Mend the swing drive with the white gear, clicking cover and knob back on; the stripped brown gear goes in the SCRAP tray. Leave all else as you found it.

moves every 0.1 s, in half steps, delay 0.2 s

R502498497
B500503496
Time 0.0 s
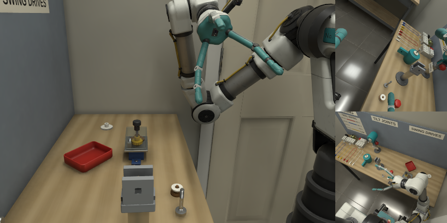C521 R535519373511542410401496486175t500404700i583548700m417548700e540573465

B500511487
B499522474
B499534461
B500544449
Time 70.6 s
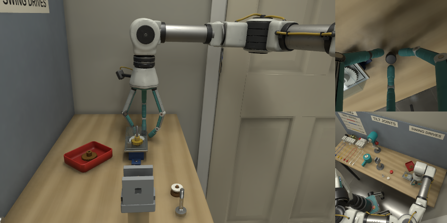C521 R488581426500600500582500557029t500480700i518511699m481510699e574508449

Rt500505500i496498500m504498500
Rt500505500i496498500m504498500
Rt500501500i499500500m500500501
Rt500506498i492495497m507496497
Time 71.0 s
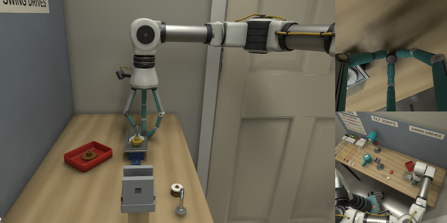C521 R488581426500600500582500557019t500485700i514508700m486508699e574508449

Rt500512495i485491493m516491493
Rt500516493i479487490m522487490
Ri480488491m520488491
hold
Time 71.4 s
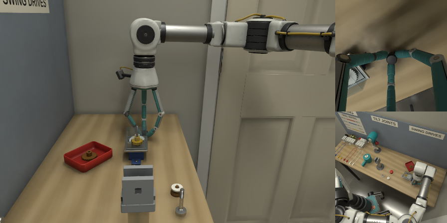C521 R488581426500600500582500557016t500487699i513507699m487508699e574508449

Rt500514495i480489492
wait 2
R500490497
R501478496
R499454489
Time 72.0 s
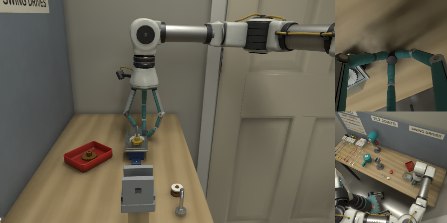C521 R488581426500600500582500557014t500488698i512507699m487508699e574508449

R497430478500500497500
R495408455
R494396431499500494500
R491396408
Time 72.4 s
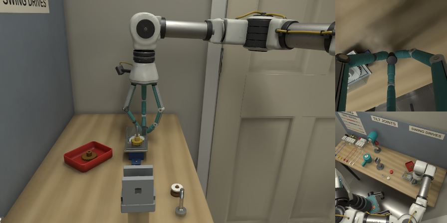C521 R488576425500600500582500557014t500488698i512507699m487508699e574506449

R488402396498500493500
R490416394
R491434403497500495500
R491462421498500496500
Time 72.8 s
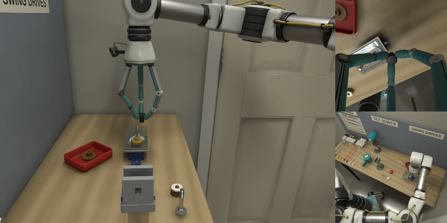C521 R487561414502600499582499557014t500488698i512507699m487508699e568498445

R495488442498500496500
R497506465
R499512482
hold
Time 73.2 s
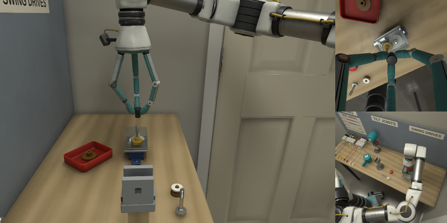C521 R486553400505600498582497557014t500488698i512507699m487508699e561495440

R501504496
hold
hold
hold
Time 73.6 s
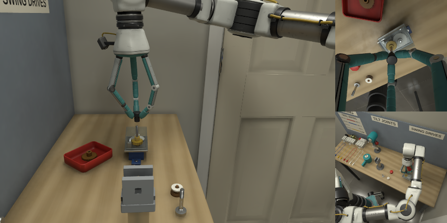C521 R485555398506600498582497557014t500488698i512507699m487508699e560496440

R501506496503500502500t500513496i479490492m521487491
R502512494506500505500
R502516494508500506500
R504516495
R500516497
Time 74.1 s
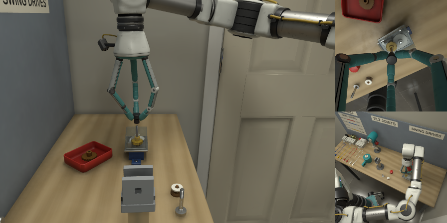C521 R485557398504600500582497557014t500488699i512507699m487507699e560496440

R500516497
R500514497
R501512496
hold
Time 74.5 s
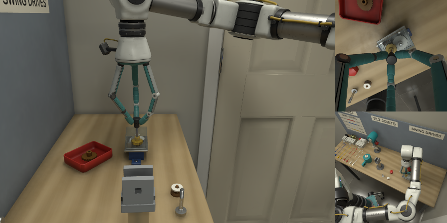C521 R485559398503600501582497557014t500488698i512507699m487507699e561497440

hold
Ri480489492m522489491
R500500497
hold
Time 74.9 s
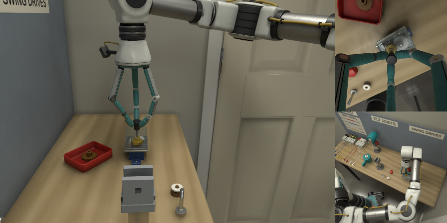C521 R485560398503600501582497557014t500488698i512507699m487507699e561498440

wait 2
R500506497t500517494i475487489m526485488
R502512497t500527489i463480480m538478479
R502518497t500530487i460478477m541477476
R501524498m541476476
R501528498i460478477
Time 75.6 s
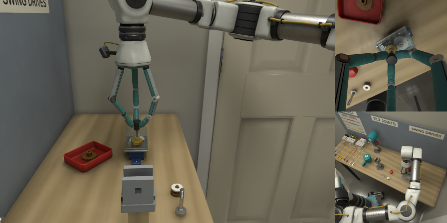C521 R485561398502600501582497557014t500489698i512507699m488508698e561498440

R500528497m540476477
R500528497t500531486i460477478m539477478
hold
R501528498
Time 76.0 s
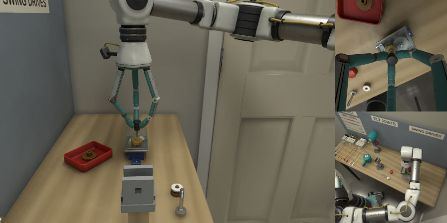C521 R485561398502600501582498557013t500489698i512507698m488508698e561499440

hold
hold
R501514498
R501504498
R502498497
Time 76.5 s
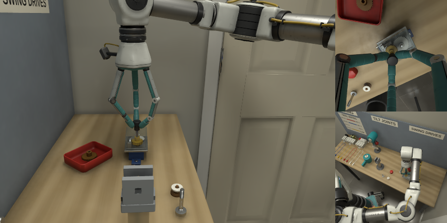C521 R485562398502600501582498557013t500490697i512508698m488509698e561499440

R502494497
hold
hold
hold
